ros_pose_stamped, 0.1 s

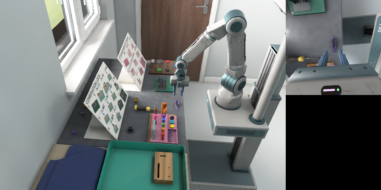R 377 -6 102, 1 0 -100, -100 0 -1, 34. Base. Camera 492 1189 1005, 7 -79 -61, -100 -9 0
pose: {position: {x: 0.3774, y: -0.0058, z: 0.1025}, orientation: {x: -0.707, y: 0.707, z: -0.001, w: 0.003}}
gripper: {position: 0.0342}
base: {forward: 0.0000, left: 0.0000, turn_left: 0.000}

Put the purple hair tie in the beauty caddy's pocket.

pose: {position: {x: 0.3770, y: -0.0101, z: 0.0864}, orientation: {x: -0.708, y: 0.707, z: -0.003, w: 0.001}}
base: {forward: 0.0000, left: 0.0001, turn_left: 0.000}
